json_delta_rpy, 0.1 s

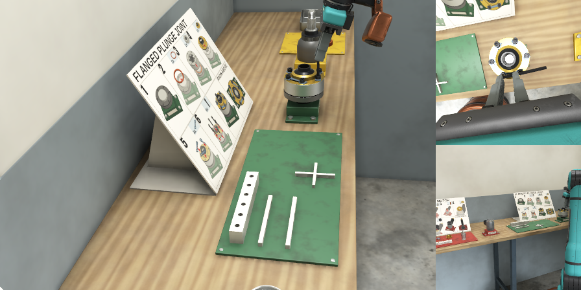R 571 -497 962, 27 -2 -96, -6 -100 0, 18. Camera 654 687 1427, 13 -85 -51, -99 -11 -8

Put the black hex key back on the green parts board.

{"arm": {"position": {"x": -5.2, "y": 3.7, "z": -5.8}, "rotation": {"roll": -0.4, "pitch": -5.5, "yaw": -0.5}}}
